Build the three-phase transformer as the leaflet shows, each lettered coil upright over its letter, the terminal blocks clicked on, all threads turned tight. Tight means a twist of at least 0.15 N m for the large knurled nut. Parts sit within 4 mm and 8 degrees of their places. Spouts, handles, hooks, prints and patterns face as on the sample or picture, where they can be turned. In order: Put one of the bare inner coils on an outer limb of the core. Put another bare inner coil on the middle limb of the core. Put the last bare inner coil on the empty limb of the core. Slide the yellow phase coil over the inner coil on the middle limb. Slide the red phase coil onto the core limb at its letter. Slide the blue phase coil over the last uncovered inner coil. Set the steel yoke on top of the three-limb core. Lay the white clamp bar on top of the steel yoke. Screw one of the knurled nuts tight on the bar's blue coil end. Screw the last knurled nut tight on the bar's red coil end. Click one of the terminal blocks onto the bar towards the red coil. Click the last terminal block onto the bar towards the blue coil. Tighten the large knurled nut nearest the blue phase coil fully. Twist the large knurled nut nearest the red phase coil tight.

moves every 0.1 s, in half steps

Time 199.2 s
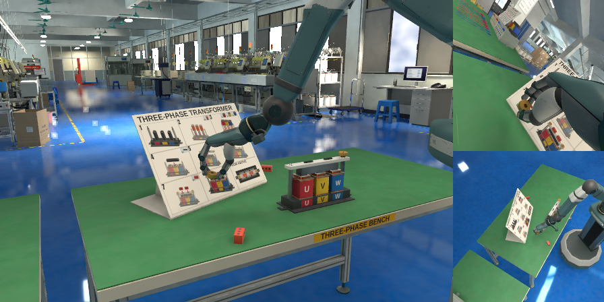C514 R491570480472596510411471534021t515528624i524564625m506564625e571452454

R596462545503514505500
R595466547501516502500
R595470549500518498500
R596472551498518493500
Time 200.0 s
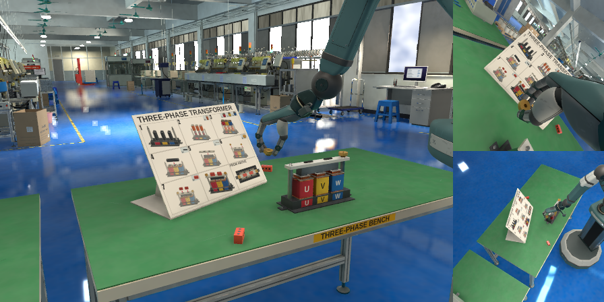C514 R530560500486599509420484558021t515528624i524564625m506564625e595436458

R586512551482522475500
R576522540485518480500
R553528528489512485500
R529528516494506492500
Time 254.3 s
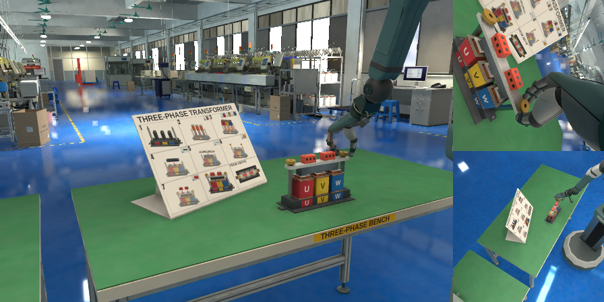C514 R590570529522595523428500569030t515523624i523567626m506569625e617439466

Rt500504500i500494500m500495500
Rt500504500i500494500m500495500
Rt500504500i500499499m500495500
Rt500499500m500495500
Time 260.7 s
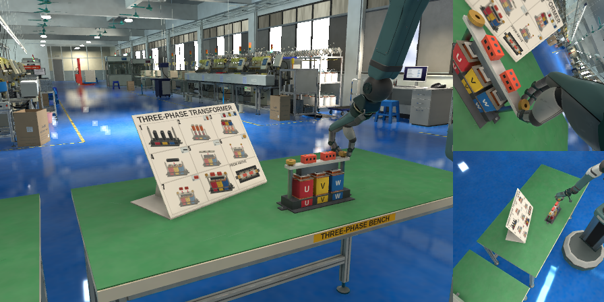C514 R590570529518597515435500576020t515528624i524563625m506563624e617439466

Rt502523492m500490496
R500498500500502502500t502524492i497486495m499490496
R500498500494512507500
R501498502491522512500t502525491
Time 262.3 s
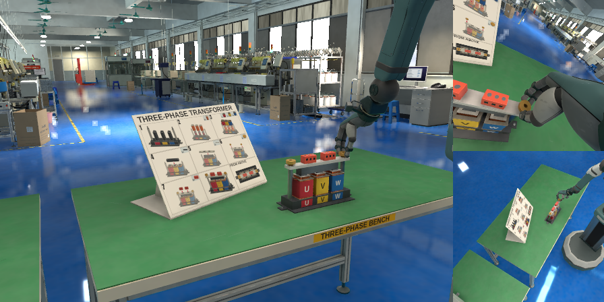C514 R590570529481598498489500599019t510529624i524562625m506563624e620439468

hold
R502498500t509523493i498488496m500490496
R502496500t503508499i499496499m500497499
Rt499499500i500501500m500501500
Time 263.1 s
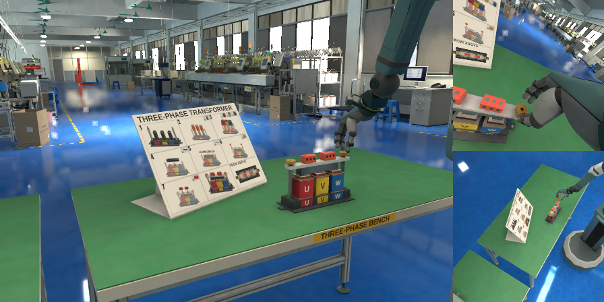C514 R590565530481598498489499599036t512521624i524571625m506572625e621437465

R448462518505476489500t503495500
R430472523505468487500i500502500
R422486523508466485500t502500500
R419494519508464485500
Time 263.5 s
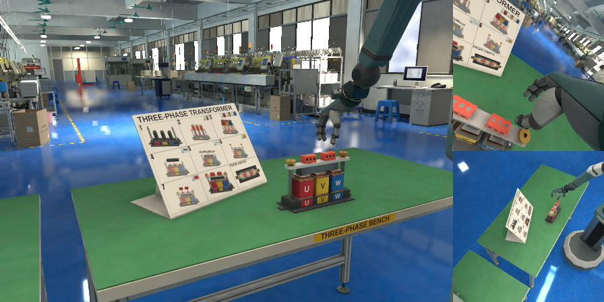C514 R578560534490599499470498595043t514518624i524576625m506575626e617437463

R418498514510464486500
R423500503509466488500
R425502493509466488500
R431502480509466488500
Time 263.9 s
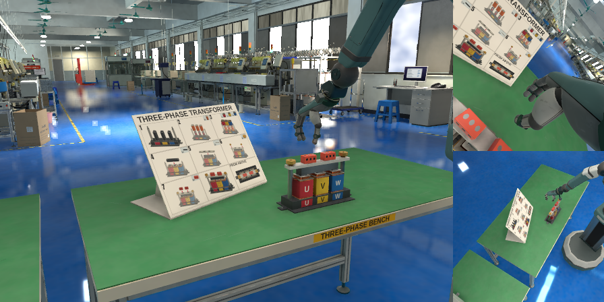C514 R562561535500600505444496583043t515518624i524576625m506575626e611440464

R437502472511466488500
R444504461511466488500
R450506452511466488500
R460508440511464488500
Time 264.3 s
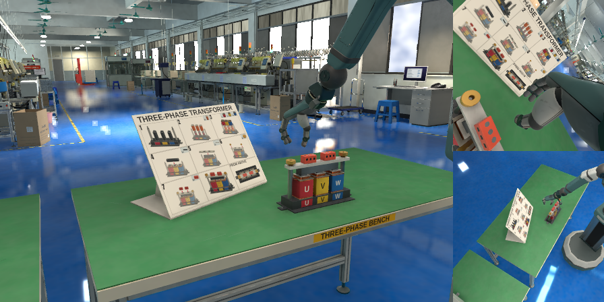C514 R551561528507599513425496567043t515518624i524576625m506575626e606441462

R467508434511466488500
R475510430511466488500
R477512428511466488500
R481522429511466488500
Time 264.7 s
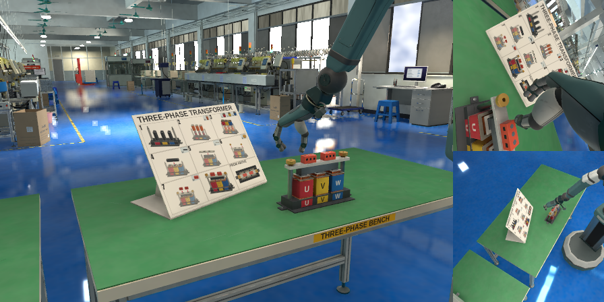C514 R547563516510597523413498549043t515518624i524576625m506575626e603439457

R483530436511470490500
R489532454506480493500
R494528476503490497500
R499518489
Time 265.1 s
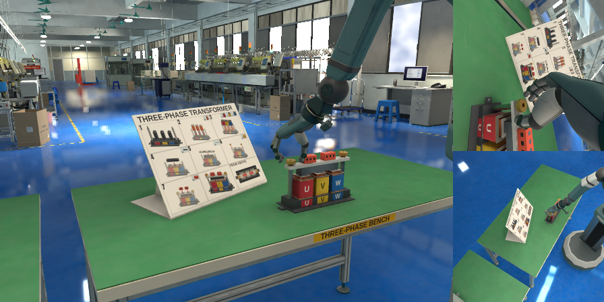C514 R545570507511595529406500534043t515518624i524576625m506575626e599441456

R499508496500498500500
hold
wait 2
R498500500t500505500i500496500m501495499
Rm501495499
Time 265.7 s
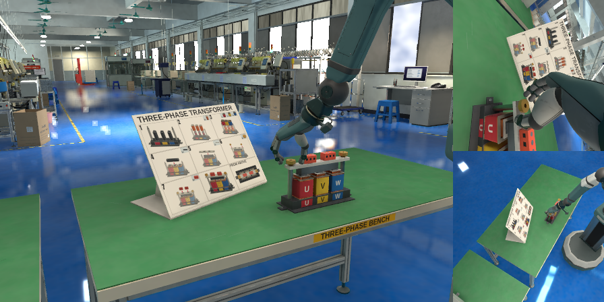C514 R545570506511595530406500534042t515518624i524575625m506575625e598441456

Ri500496500m500495500
Rt500504500i500496500m500496500
Ri500496500m500496500
Rt500503500i500496500m500495500
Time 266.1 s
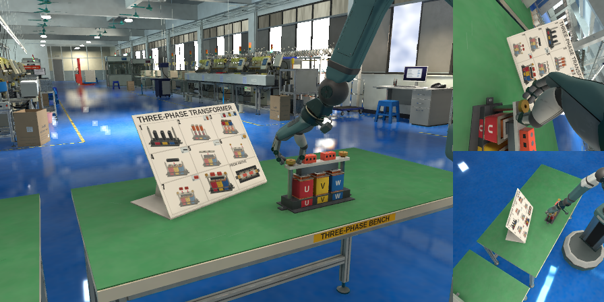C514 R545570506511595529406500534031t515524624i524570625m507568625e598441456

Rt500503500i500496500m500496500
Rt500503500i500496500m500496500
Rt500503500i500496500m500495500
Rt500499500i500496500m500501500
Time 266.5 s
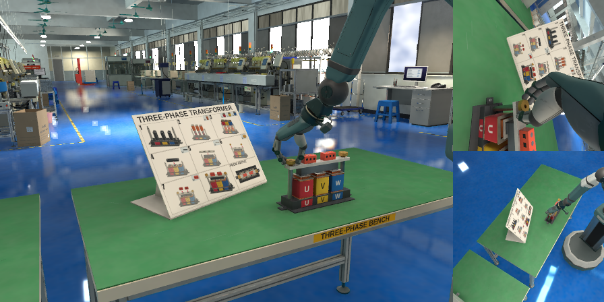C514 R545570506511595529406500534024t515526624i524565625m507564625e598441456

Ri500495500m500501500
Rt500509498i499497499m500495498
Rt501520495i498492497m499490496
Rt501516496i498494497m499492497
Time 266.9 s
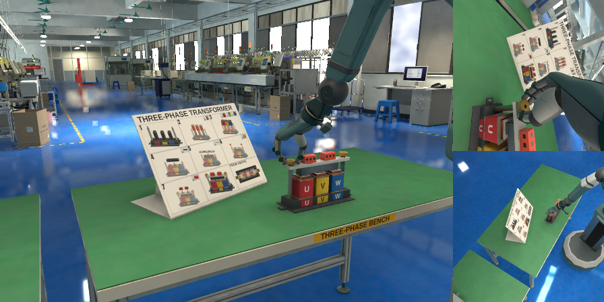C514 R545570506511595529406500534021t515527624i524563625m506564625e598441456

R500500500t501515496i499493498m499492497
R500500500500502502500t502519494i499490497m500490496
R500500502493510504500t502520494
R501500504484522506500t502521494i498490497m500489496
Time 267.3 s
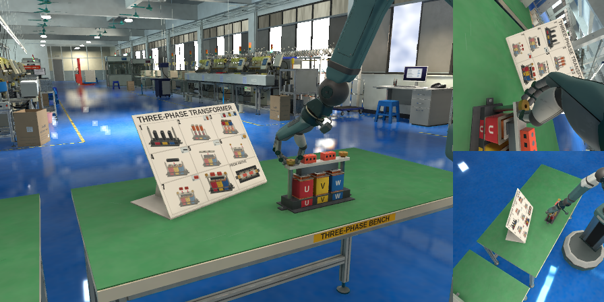C514 R545570506510596528407500536020t515528624i524563625m506563625e598441456

R501498504479528509500
R501498504481530512500t504522493i498490497
R503500505481532512500t505525491i498488496m499487495
R502500507482532512500t507528489i498487495m499486494
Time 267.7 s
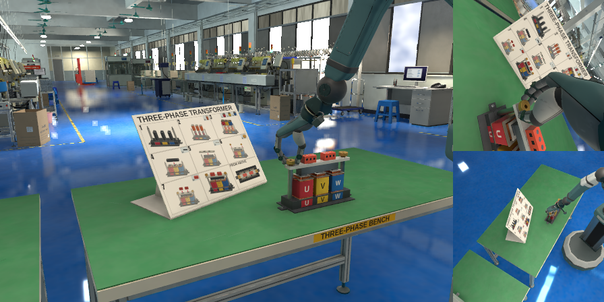C514 R544570506508599514415500552019t512528624i524562625m506563625e599441457

R503500505482532514500t508529488m499485493
R503498505484532514500t508529489
R503500505484530514500t509529489
R505500505486530515500
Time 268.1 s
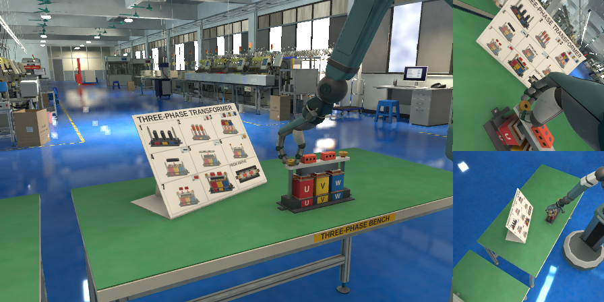C514 R545570506500600500428500570018t511529624i525561625m506563625e599441458

R505500505485532517500
R505500505487532517500t511529489
R507500504487532519500
R507500504489532520500t513529489
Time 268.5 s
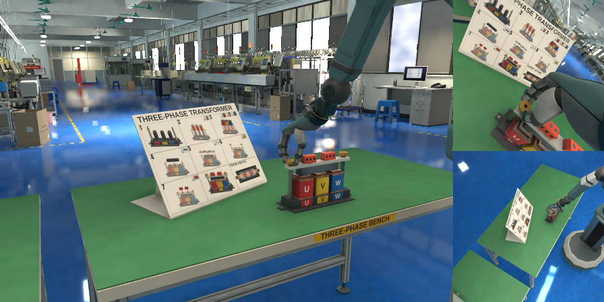C514 R545570506488599492445500583018t510529623i525561624m506563625e600441458

R505502503492522515500
hold
Rt514530488i496487495
R502500500498502500500
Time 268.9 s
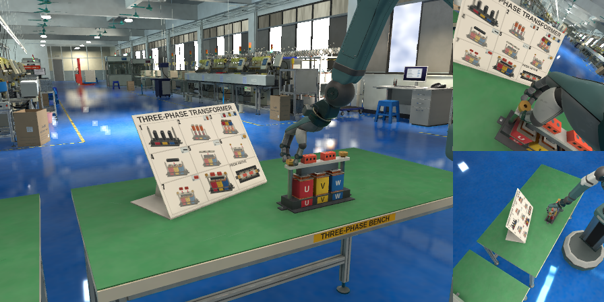C514 R545570507479597490455499589018t510529624i525561625m506563624e600442459

hold
Rt515530488
hold
hold
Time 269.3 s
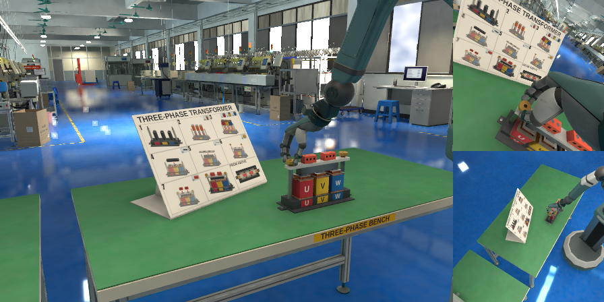C514 R545570506479597489455500589019t512529624i524562625m506563624e600442459

Rt509519494i498491497m500490497
Rt501503500i500498500m500498500
R501498502t499498500i500502500m500502500
R501496502t499497500i500504500m500504500
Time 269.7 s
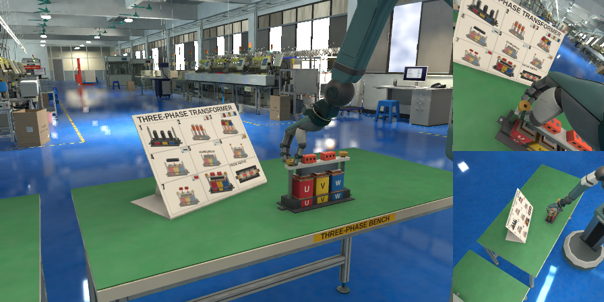C514 R545570507479597490455500590021t512528624i524563625m506564625e600441459

R502482500t500493500i500508500m500508500
R502466500t503481499i501521499m500519500
R505442497503500503500t503484500i500517500m500515500
R508424492505500505500t503490500i499511500
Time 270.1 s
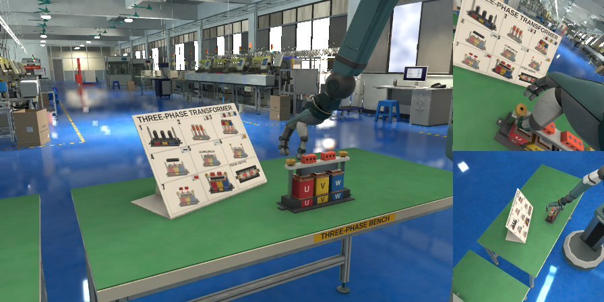C514 R545565507478597490456500590047t513516624i525577625m506578625e604438455

R514412485510500509500i499502500
R522412477513500514500
R526422472514500516500t500501500
R526436472515500514500
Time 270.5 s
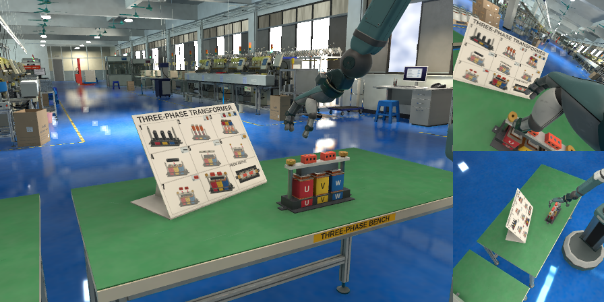C514 R548548503471596497457489589058t515510624i524583625m506583625e616428443

R520456476514500512500
R515474483510500509500
R506488491
hold
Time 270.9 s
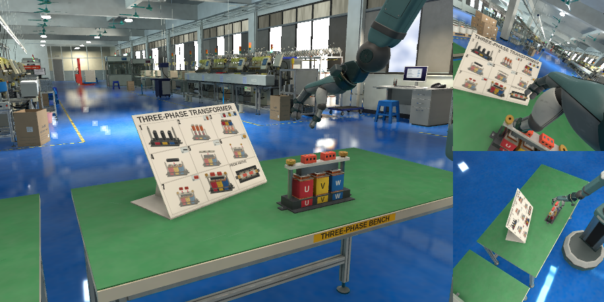C514 R552539499464593505458478588057t515511624i524583625m506583625e622426436

R498500500500500500500
hold
R500500500
hold
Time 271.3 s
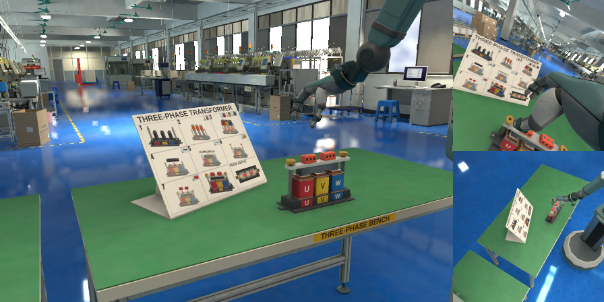C514 R552539499463593505458478588057t515511624i524583625m506583625e622426436

hold
hold
hold
hold
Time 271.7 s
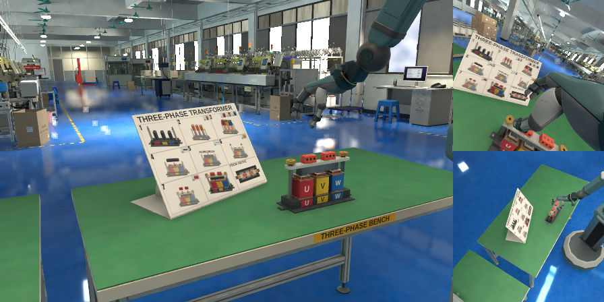C514 R552539499463593505458478588057t515511624i524583625m506583625e622426436

done
